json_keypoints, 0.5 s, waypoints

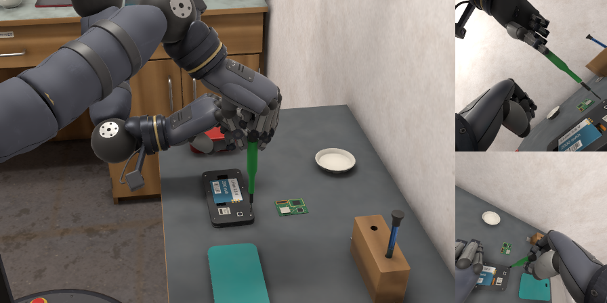R 493 -152 1028, 3 -1 -100, 100 -5 3, 2, tips 15 35 124, 16 59 125, 6 45 63, -10 43 56, -22 42 50. L 485 -37 959, 84 25 -49, -51 3 -86, 0, tips 21 -44 80, 18 -48 125, 6 -43 74, -10 -40 67, -22 -39 60. Base. Camera 509 -868 1489, -6 83 -56, 100 7 -1
{"right": {"points": [489.7, -150.8, 1147.8, 481.9, -151.4, 1027.6, 504.0, -152.4, 1028.2], "thumb": [15.5, 34.7, 124.0], "index": [16.2, 58.5, 125.0], "middle": [6.4, 45.1, 63.0], "ring": [-10.3, 43.0, 55.8], "little": [-22.1, 42.1, 50.4]}, "left": {"points": [384.4, -67.0, 1017.5, 479.7, -37.2, 950.2, 489.9, -37.8, 967.4], "thumb": [20.9, -44.3, 80.4], "index": [17.6, -47.9, 124.6], "middle": [6.0, -43.4, 74.3], "ring": [-10.1, -39.8, 66.6], "little": [-22.3, -38.7, 59.9]}, "base": [0.0, 0.0, 0.000]}

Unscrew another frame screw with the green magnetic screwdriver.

{"right": {"points": [490.1, -148.5, 1146.1, 482.8, -148.1, 1025.9, 501.6, -154.8, 1026.4], "thumb": [18.4, 60.5, 113.1], "index": [20.8, 32.3, 112.5], "ring": [-10.6, 42.4, 55.6], "little": [-21.7, 42.2, 50.4]}, "left": {"points": [384.7, -66.9, 1017.6, 480.0, -37.1, 950.3, 490.2, -37.6, 967.4], "thumb": [21.0, -44.0, 79.8], "index": [17.2, -47.6, 124.3], "middle": [6.3, -43.5, 75.5], "ring": [-10.1, -39.9, 66.5], "little": [-22.1, -38.9, 60.0]}, "base": [0.6, 0.0, 0.001]}
